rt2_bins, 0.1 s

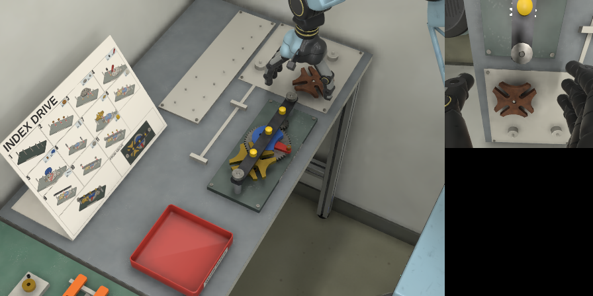R 624 -267 84, 0 1 -100, 100 2 0, 138, tips 0 -82 177, 30 78 179, 0 79 179, -30 78 178. Base. Camera 154 940 1371, 32 -54 -78, -86 -51 0

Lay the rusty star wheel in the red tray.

0 128 113 125 128 128 128 25 128 128 128 128 128 128 128 129 128 128 128 128 128 128 128
